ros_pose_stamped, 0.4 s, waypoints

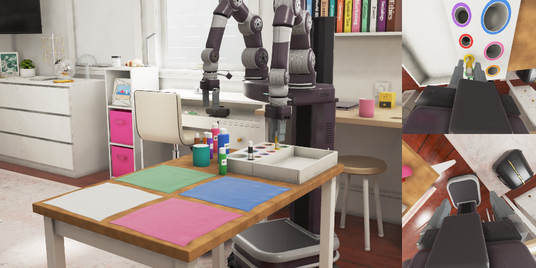R 332 -110 160, 0 0 -100, 0 -100 0, 94. L 279 371 94, 1 0 -100, 18 -98 0, 26. Base. Camera 1255 1928 465, -39 -90 -19, -92 40 -2
right_pose: {position: {x: 0.3322, y: -0.1100, z: 0.1600}, orientation: {x: 1.000, y: 0.000, z: -0.001, w: 0.001}}
right_gripper: {position: 0.0940}
left_pose: {position: {x: 0.2785, y: 0.3713, z: 0.0943}, orientation: {x: -0.996, y: -0.092, z: -0.004, w: 0.001}}
left_gripper: {position: 0.0262}
base: {forward: 0.0000, left: 0.0000, turn_left: 0.000}

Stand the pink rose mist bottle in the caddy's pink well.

right_pose: {position: {x: 0.3322, y: -0.1099, z: 0.1600}, orientation: {x: 1.000, y: 0.000, z: -0.001, w: 0.000}}
left_pose: {position: {x: 0.2789, y: 0.3706, z: 0.1169}, orientation: {x: -0.996, y: -0.092, z: -0.005, w: 0.002}}
